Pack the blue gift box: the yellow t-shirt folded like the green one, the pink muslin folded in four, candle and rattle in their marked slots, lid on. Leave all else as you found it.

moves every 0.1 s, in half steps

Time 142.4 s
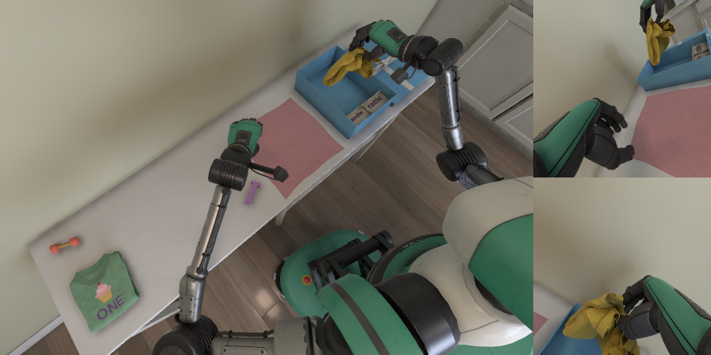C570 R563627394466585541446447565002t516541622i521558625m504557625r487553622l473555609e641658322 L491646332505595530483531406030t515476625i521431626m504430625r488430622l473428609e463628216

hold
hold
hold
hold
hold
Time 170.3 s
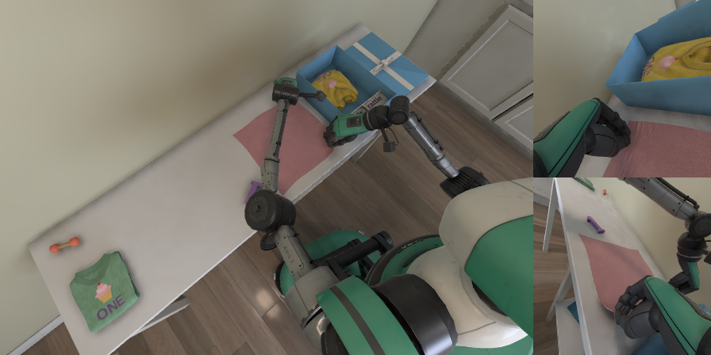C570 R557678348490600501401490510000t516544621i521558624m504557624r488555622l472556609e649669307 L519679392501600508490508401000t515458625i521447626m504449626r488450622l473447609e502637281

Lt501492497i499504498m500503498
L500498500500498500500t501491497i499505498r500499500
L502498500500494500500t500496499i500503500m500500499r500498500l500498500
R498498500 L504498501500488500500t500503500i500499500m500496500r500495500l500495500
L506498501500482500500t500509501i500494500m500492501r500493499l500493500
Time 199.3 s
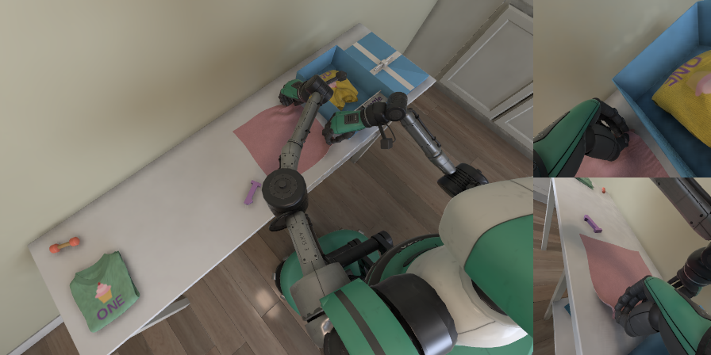C570 R556677350491600502401491510000t516545622i521557625m504554624r488552622l472554609e647668310 L525681392500600502552502415000t516456621i521441624m504440624r487442621l473440609e511626289

R488474493507500494500 L483450490506500490500
R481468488508500490500 L480454484511500485500t501494498l500501500
R473464484510500489500 L471458480514500482500m500501500r500501500
R471464480509500487500 L469460481514500482500
R470466478509500487500 L470462478514500480500i500506498l500501500
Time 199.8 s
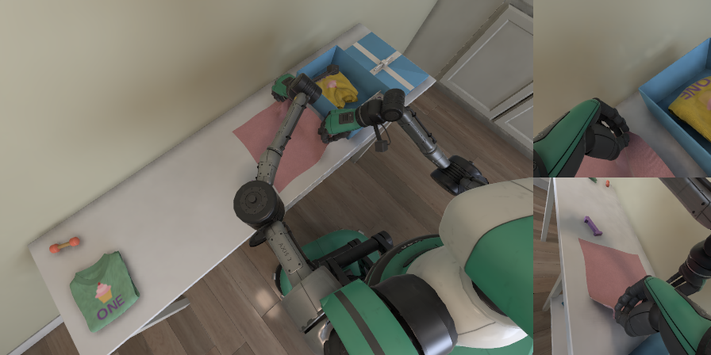C570 R550668347500600509400499509000t516545622i521557625m504554624r488552622l472554609e641665315 L519669388513598513553504415000t516456622i521442624m504442624r487444621l473441609e496625282

R470468478511500487500 L472466478514500480500t500493497m500501500r500501500e441502459
R468476477511500487500 L470474477516500480500
R465482476511500487500 L467482475518500479500
R465484474511498487500 L467486475518500479500
R465484474511498487500 L467486473518500479500
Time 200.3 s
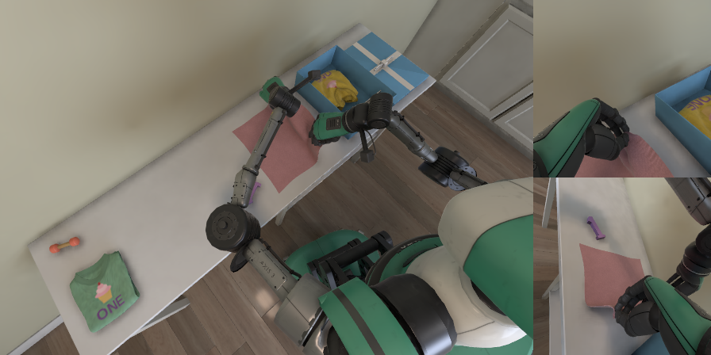C570 R543663341512597519401510509000t516545622i521557625m504554624r488552622l472554609e630661320 L512663383530592527554507416000t515455621i522442624m504442624r487444621l473442609e482628270

R467486473511500487500 L467486475518500479500
R465486474511500487500 L467488475515500478500
R465488474509500487500e458470514 L467490475515500478500
R465492476509500487500e464462521 L467492475518500479500
R467500475511500487500e471458524 L469500475518500479500
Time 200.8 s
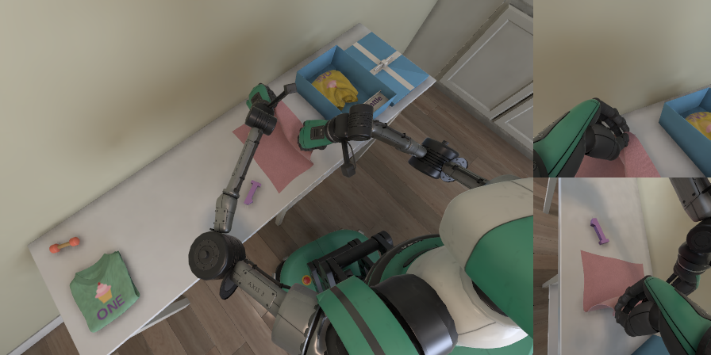C570 R534660335523593528403520511000t516546622i521557625m504554624r488552622l472554609e619654324 L504660377545580540555510417000t515455621i522442624m504442624r487444621l473442609e474632257

R467510473511500487500e470462520 L469510475518500479500
R467514475511500487500e467460516 L469512475517500477500
R467514475511500487500e464460515 L469514475517500477500
R467514473511500487500e462460511 L469512475518500479500
R469514473511500487500e458460506 L469512475518500479500
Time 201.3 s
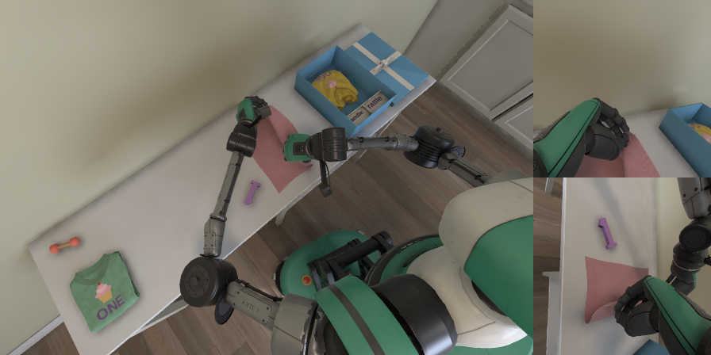C570 R526664329534587537406531514000t516546622i521557625m504554624r488552622l472554609e610644328 L497663371559563550557512419000t515455621i522442624m504442624r487444621l473442609e469637244

R467514473511500487500e455458503 L469512475518500479500
R467514475511500487500e454458499 L471514474516500480500
R470520478511500487500e458464496 L474518478516500480500
R474524479510500489500e461468493 L477518481516500482500
R476530479510500489500e462472489 L477522483514500482500
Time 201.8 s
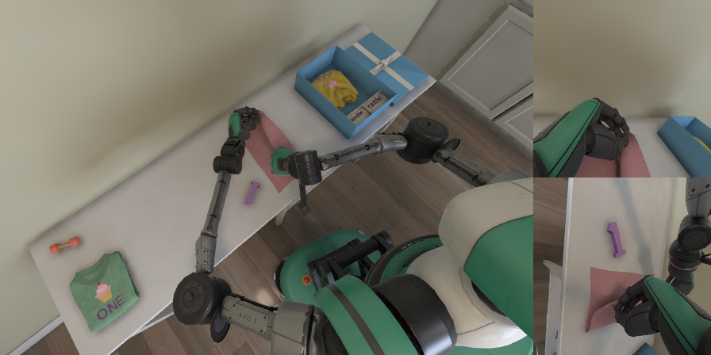C570 R519669323543578545410540517000t516546622i521557625m504554624r488552622l472554609e599634327 L491666366568545558559513420000t515455621i522442624m504442624r487444621l473442609e467637236

R476532479510500489500e461474485 L480522484514500482500
R474534479510500489500e456474480 L479526482516500480500
R472536478509500487500e453474474 L476528479516498480500
R475532481510500489500e454478472 L474524479516498480500
R480526484508498492500 L482520484513500485500
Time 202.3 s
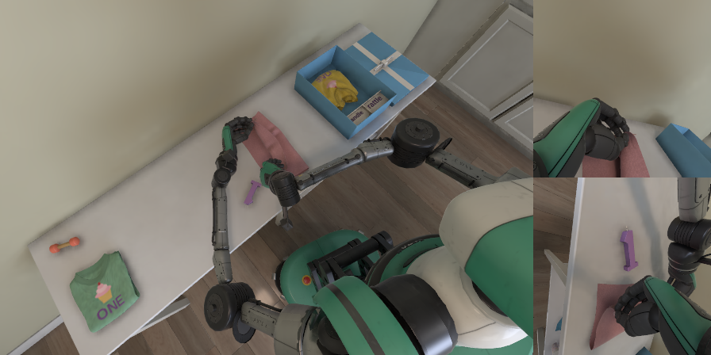C570 R513677319551569551415548521000t516546622i521557625m504554624r488552622l472554609e588628322 L486671362574525563562513422000t515455621i522442624m504442624r487444621l473442609e478657230

R489516490505498495500 L489514488510500489500
R495508495
hold
hold
hold
hold
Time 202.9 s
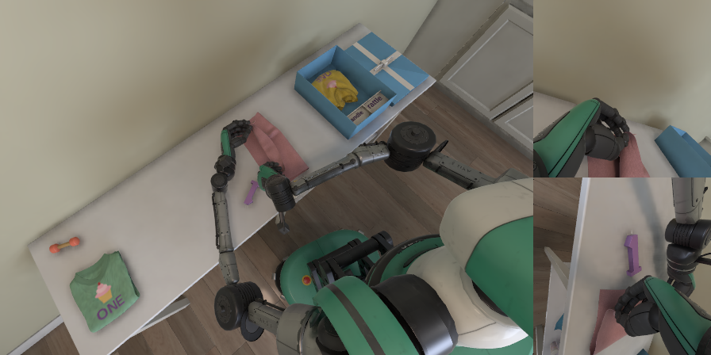C570 R512679318552567553415549521000t516546622i521557625m504554624r488552622l472554609e585628319 L485672361575521563562513423000t515455621i522442624m504442624r487444621l473442609e483662230

R495500495501502498500 L493500496503500497500
R489500488503502497500 L486502491508500492500
R486500483505500497500 L482504486510500489500
R486500485503500497500 L483504488510500489500
R491498490501500498500 L488502493506498492500
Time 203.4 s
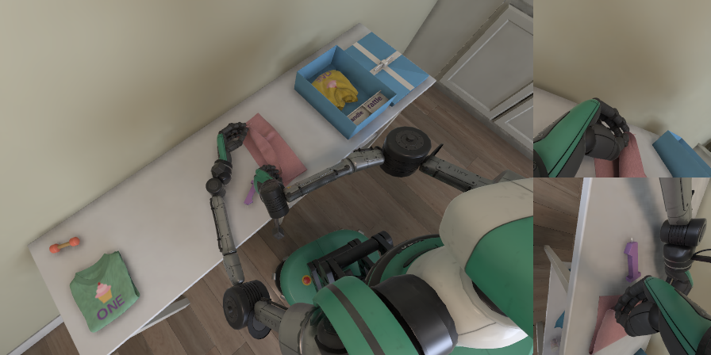C570 R509679315554565554417550523000t516546622i521557625m504554624r488552622l472554609e581628316 L481672358576511564563514424000t515455621i522442624m504442624r487444621l473442609e487666230

hold
hold
R500500500 L502498500
hold
Rt500503499 L500500498
R498498499i499495499 L497500497
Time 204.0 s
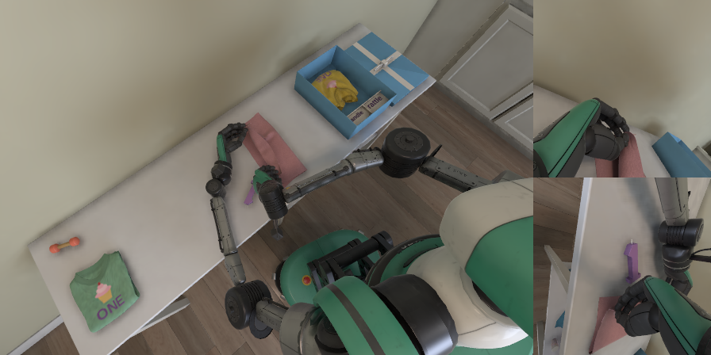C570 R509679315554565554417551523000t516546622i521557625m504554624r488552622l472554609e581627315 L481672358575510565564514424000t515455621i522442624m504442624r487444621l473442609e488666230

R497496497t500501499i500496499l500501500 Lt501495498
R495496495t500497501i500498500m500502501r499503500l500504500 L495498495500502500500t501501501i499503500m500500501r500498500l500498500
R495496495t500489502i500504500m500507501r500508500l500508500 L495498495t500510503i499498501m500496502r500494500l500494500
R495496495t500488502i500506500m500508501l500508500 L492500494t500513503i500496501r500494500l500494500
R495494495t500490502r500507500l500507500 L495500495t500514502i500493501m500494501r500493500l500493500
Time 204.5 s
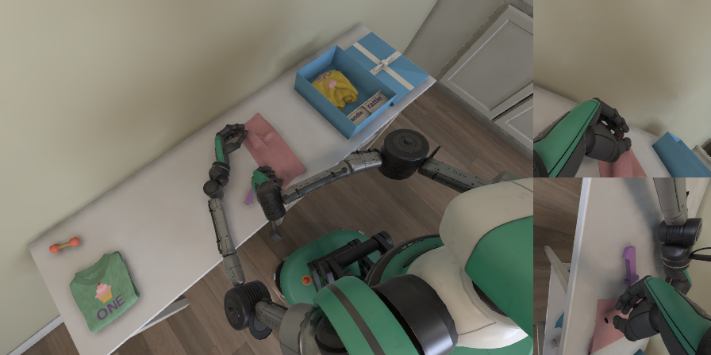C570 R508678314554565554417551523011t515534624i521561625m504561625r488560622l472562609e580627314 L480672357576510564563514424011t515465624i521439625m504439625r487439621l473436609e488666229

R494494493t500492500i500506500m500505500r500507500l500507500 L492500494r500495500
R494492491t500495500m500504500 L490498492498500500500t500504500i500497500
R491486490499500502500t500494500i500505500m500505500r500506500l500505500 L485496487497500503500t500504500i500496500m500496500r500496500l500496500
R489482488497500505500m500504500l500504500 L479492482497500505500
R487480487496500507500t500495500i500505500m500505500r500505500l500505500 L477490481496500507500t500505500i500495500m500495500r500495500l500495500
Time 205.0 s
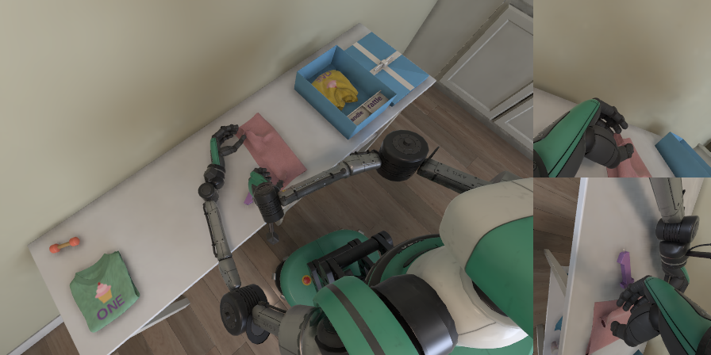C570 R505675311553566553416549522027t515526624i521567625m504568625r488568622l472570609e578626313 L476671354576513564563514423026t515474624i521433626m504433626r487432621l473430609e486665227

R487478487494500508500t500496500i500504500m500505500r500504500l500504500 L477488481494500508500
R489476488492500508500t500496500i500504500m500504500r500504500l501504500e502482508 L482484484492500510500t500505500i500495500m500495500r500495500l500495500
R494474491490500511500t500496500i500503500m500503500r500503500l501503500e506476517 L486480485487500515500i500497500r500497500
R501472494489500515500l500502500e515472527 L491472490484502520500t500503500i500497500r500498500
R503470497487500515500t500498500i500502500m500502500r500502500l500502500e524476531 L492468492481502523500t500502500m500498500r500498500l500498500e441424479
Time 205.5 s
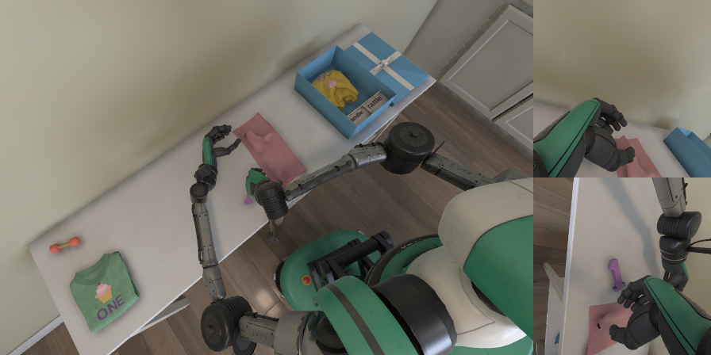C570 R503669309546575548411542518037t515521624i521573625m504573625r488574622l473575609e579622315 L472667350573529562561514422037t515479624i521427626m504427626r487427621l473425609e477657222

R506470499487500515500e526478531 L494466493481500525500
R504474499487500513500t500499500e523480527 L494472491483500523500t500501500i500499500
R503478497491500513500e518482522 L496478493488500517500t500501500
R502486500494500508500e512486514 L497486497492500510500
L500492498
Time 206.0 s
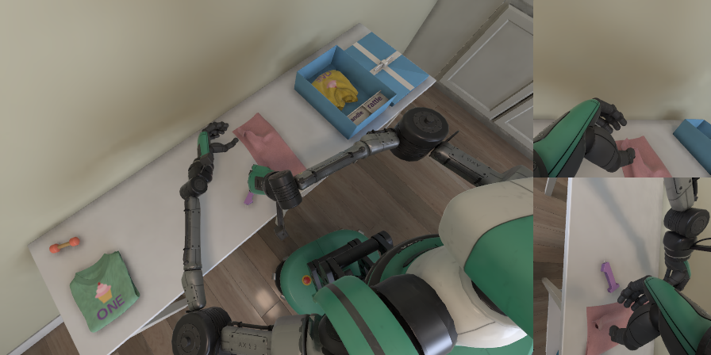C570 R504664308538583541408535515039t515520624i521574625m504574625r488575622l473576609e584617321 L470663349567546558559513420040t515480624i521426626m504426626r487425622l473423609e467641219

hold
hold
hold
R503500503499500502500 L509500504495502505500t500502500i500499500m500499500r500498500l500498500
R508500508495502503500 L516500506490502511500i500498500m500498500
R514500515491502506500 L525498510485502516500t500504500i500496500m500496500r500496500l500496500
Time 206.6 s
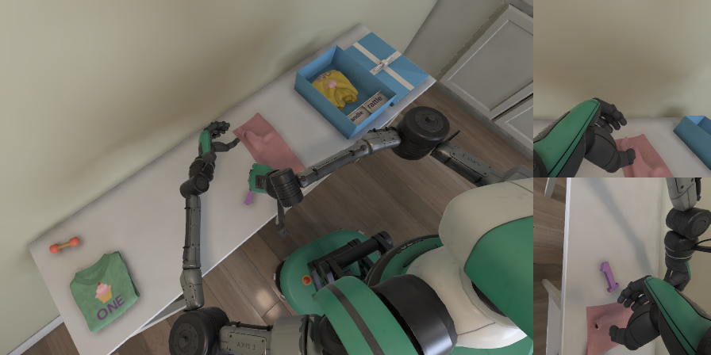C570 R504664309537584540407534515040t515520624i521574625m504574625r488575622l473576609e586617323 L472663349566550556558513420042t515482624i521425626m504425626r487424622l473422609e466638219

R519500520490502509500e534498529 L532498513484500520500t500502500i500498500m500498500r500499500l500499500
R522498521490502509500e541490531 L536498514483500523500t500505500i500496500m500496500r500496500l500496500
R522498521490502509500e540490529 L536500514481500523500t500502500i500498500m500498500r500498500l500498500
R519498520488502509500e539500525 L534500514480502521500t500505500i500495500m500495500r500494500l500495500
R519500520488502509500 L534502514480502521500t501502500i500498500m500498500r500498500l500499500
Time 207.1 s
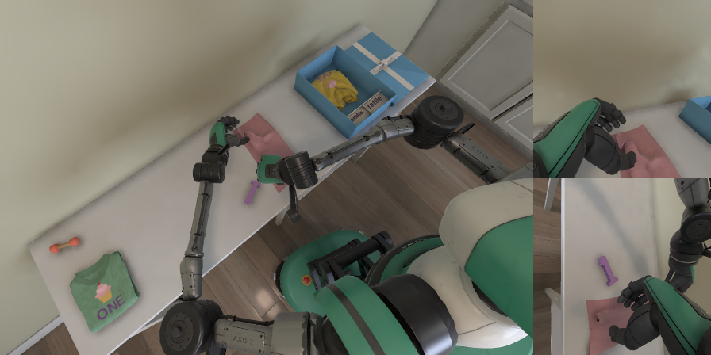C570 R509664314531590531405528513040t515520624i521574625m504574625r488575622l473576609e595616330 L479664352555569546556510418052t514486624i521420626m504420626r487419622l473417609e464633225

R520498522488502509500 L534500514481500523500t501506500i500494500m500495500r500495500l500496500
R520500522488502509500 L534500514481500523500t500502500i500498500m500498500r500499500l500498500
R520500522488502509500 L534500514481500523500t500506500i500494500m500494500r500494500l500496500
R519502520488500509500 L534502514481500523500
R521506520488500511500 L533506517483500523500
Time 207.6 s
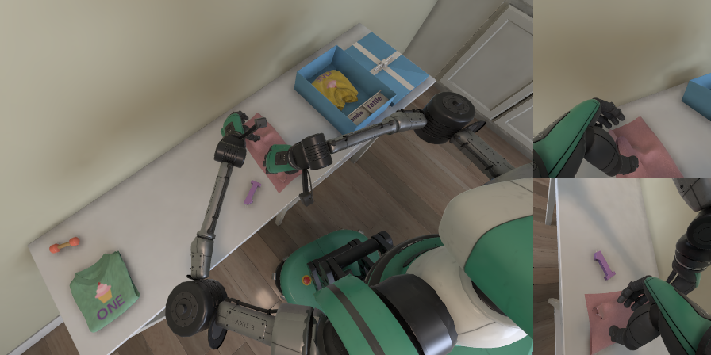C570 R513665319524595521403522512040t515520624i521574625m504574625r488575622l473576609e605620335 L487665355540585533554507416066t515493625i521413626m504413626r487412622l473411609e465633235

R525512519489500513500 L529510520483502523500l500498499
R526514521491500513500 L528512520481502523500
R526514522491500513500 L528512522481500523500
R526512522489500513500 L530512522481500523500
R528514520489500513500 L528514522483500523500l499497499e522490558
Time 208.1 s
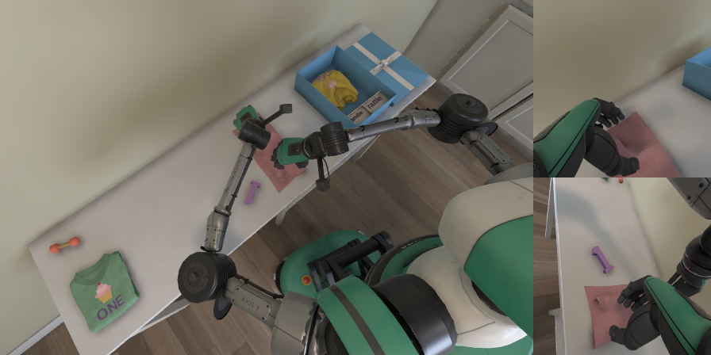C570 R519668323513598512401512510040t515520624i521574625m504574625r488575622l473576609e619626338 L493669360522596519553504415068t515495624i521412626m504412626r487411622l474413610e470633249

R526514521489500513500 L528512522483500523500
R525516519491500513500 L528514520483500523500
R520526516490500511500 L522524515484500520500
R515534513492500510500 L517534510485500516500
R510540508492500508500 L510540508489500513500
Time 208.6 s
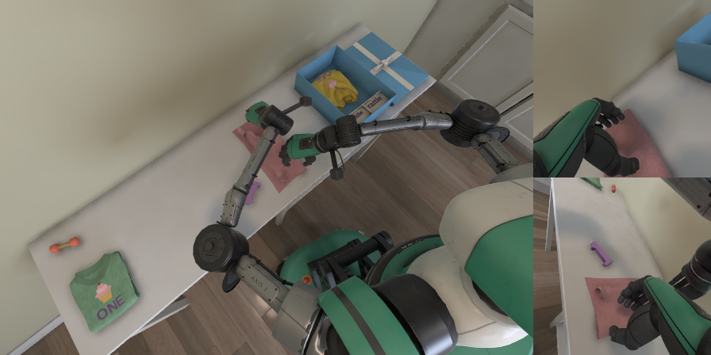C570 R524674328503600503401502510040t515520624i521574625m504574625r488575622l473576609e631631338 L498674364505600504552501415068t515495624i521412626m504412626r487411622l473412610e476632261

R507540502494500508500e521518495 L507540504491500513500
R500532498 L500532498
R494520493 L494520493
R492508494 L492508494
L497502497
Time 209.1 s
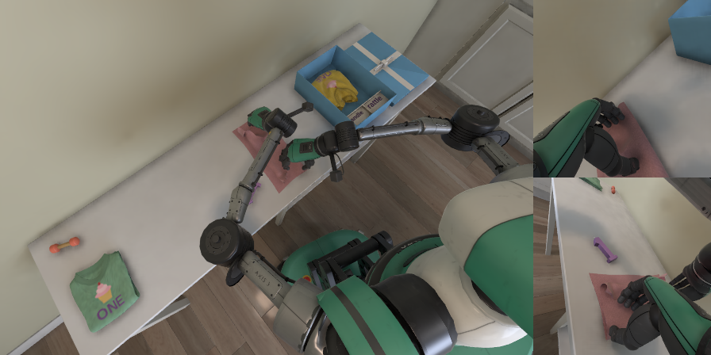C570 R524680327499600500400499510040t515520624i521574625m504574625r488575622l473576609e633635337 L498681363499600500552500415068t515495624i521412626m504412626r487411622l473412610e478634263

hold
hold
hold
R495500495 L493498496
R487500491 L487498489
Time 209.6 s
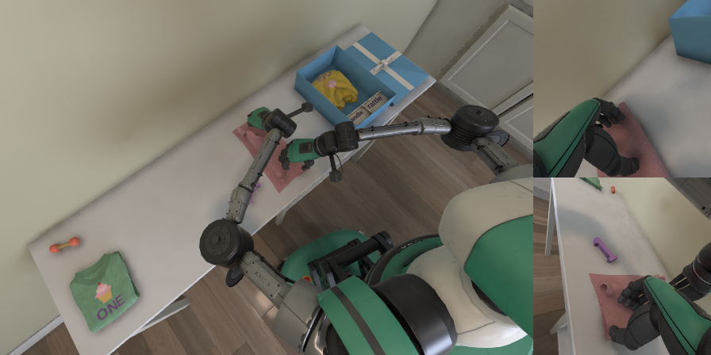C570 R524680327499600500400499510040t515520624i521574625m504574625r488575622l473576609e632635337 L498681363499600500552501415068t515495624i521412626m504412626r487411622l473412610e478634263

R482500484 L479498482
R477500481 L474500479
R476500477 L470500477
R474500478 L472500476
R474498479 L472498476e481490474
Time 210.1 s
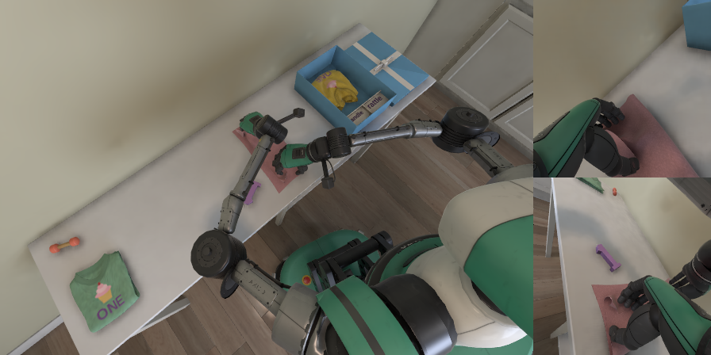C570 R518681322499600500400499510040t515520624i521574625m504574625r488575622l473576609e626636336 L491681358500600500552501415068t515495624i521412626m504412626r487411622l473412610e474634257

R474498479 L472498476
R476498479 L470498478
R476500479 L472500476
R474500479 L472498476
R474500479 L472498476
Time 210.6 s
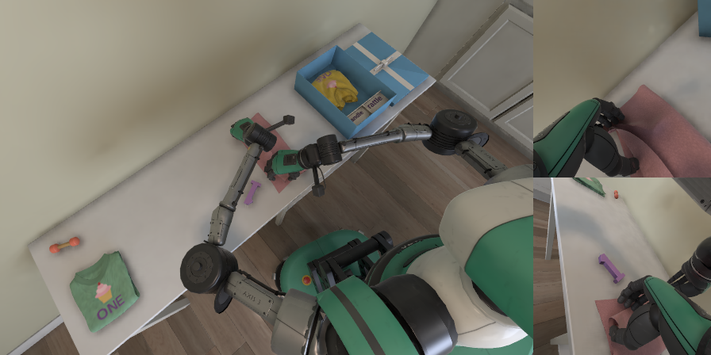C570 R512681317500600500400499510040t515520624i521574625m504574625r488575622l473576609e619636334 L484681352500600500552501415068t515495624i521412626m504412626r487411622l473412610e470632250

R476498479 L472498478
R481494482 L472494478
R485490487 L474490479
R487486491 L477486481
R493476496 L485478487
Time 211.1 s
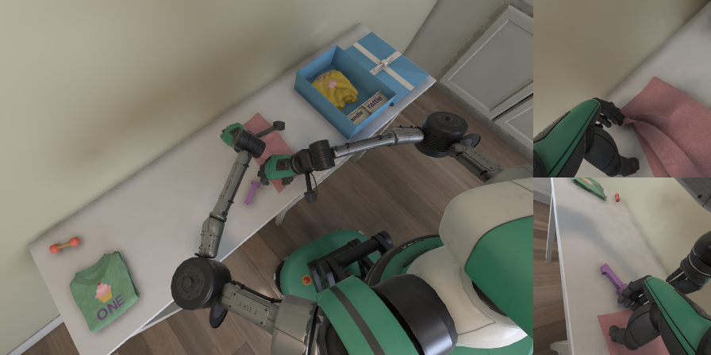C570 R507679313499600500400499510040t515520624i521574625m504574625r488575622l473576609e614636333 L477679347500600500552501415068t515495624i521412626m504412626r487411622l473412610e467631243

R498468499e498482507 L492468494
R502462500e500478508 L498462499
R502464501 L500464498
R502470501498500500500 L500470500
R500478500 L500480498
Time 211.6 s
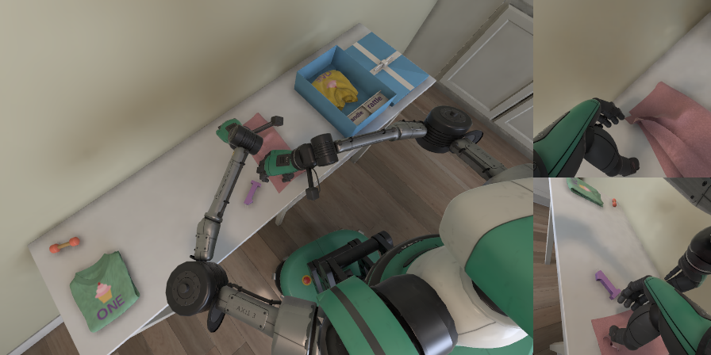C570 R507671313499600500400499510040t515520624i521574625m504574625r488575622l473576609e613632334 L476671346500600500552501415068t515495624i521412626m504412626r487411622l473412610e466628243

L500488500
hold
hold
hold
R506498509500502500500 L502500501500504500500t500498500m500501500r500501500l499498499
R515498519500504500500t500499500i500501500m500501500r500501500l500501500 L507498502500508500500t500493500i500502500m500502499r500503500l499499500
